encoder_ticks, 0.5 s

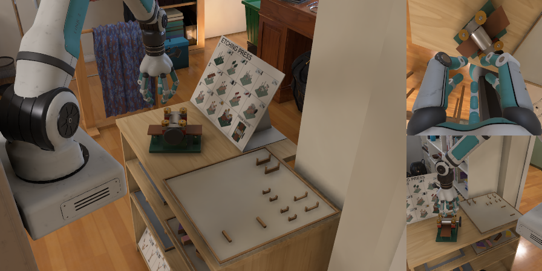R joints -34 35 99 0 45 168, 523 310 208, 1 1 -100, -70 -71 -1, 50, tips 0 -33 147, 31 -10 146, 19 27 147, -20 27 146, -31 -10 146. Torso joints 742. Base. Camera -127 -704 842, 53 64 -55, 77 -64 -1
1664,2449,3175,2049,2561,3963,50,0,-33,147,31,-10,146,19,27,147,-20,27,146,-31,-10,146,742,0,0,2048

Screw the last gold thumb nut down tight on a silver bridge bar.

1664,2361,3296,2049,2532,3963,50,0,-33,147,31,-11,146,19,27,147,-20,27,147,-32,-10,147,742,0,0,2048
